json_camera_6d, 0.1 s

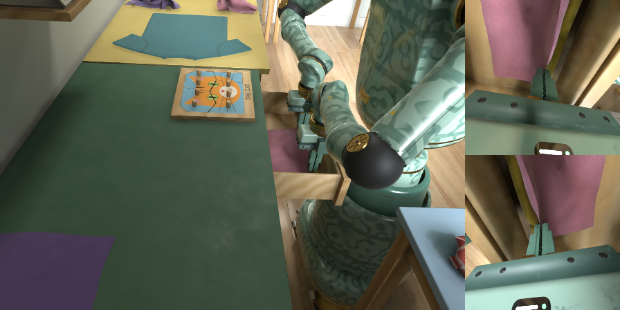R 212 -83 1075, -5 76 65, -100 -3 -5, 2. L 217 29 943, -6 77 64, 100 2 6, 2. Base. Camera 1307, 5 -76 -65
{"right": {"position": [0.212, -0.083, 1.075], "rotation": [0.018, 0.649, -0.761, -0.998, -0.030, -0.050], "gripper": 0.002}, "left": {"position": [0.217, 0.029, 0.943], "rotation": [-0.029, -0.640, 0.767, 0.998, 0.024, 0.058], "gripper": 0.002}, "base": [0.000, 0.000, 0.000]}

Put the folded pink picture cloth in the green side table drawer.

{"right": {"position": [0.216, -0.080, 1.077], "rotation": [0.019, 0.649, -0.761, -0.998, -0.029, -0.050], "gripper": 0.005}, "left": {"position": [0.220, 0.031, 0.945], "rotation": [-0.029, -0.640, 0.767, 0.998, 0.024, 0.058], "gripper": 0.004}, "base": [0.000, 0.000, 0.000]}
